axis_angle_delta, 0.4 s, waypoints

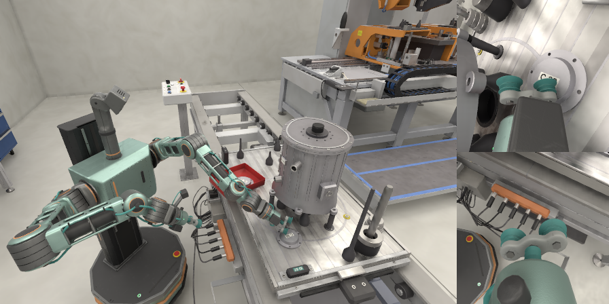R 529 -47 115, 26 64 -72, 96 -12 23, 40. L 834 174 46, 86 18 -48, -28 -62 -74, 40. Camera 994 -561 830, -45 73 -51, 86 52 -1

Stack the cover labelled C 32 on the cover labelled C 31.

right position: 0.1 0.1 -0.1; rotation: -0.65 0.58 -0.49 0.1
left position: -6.9 1.9 -1.5; rotation: -0.45 0.43 0.78 16.0
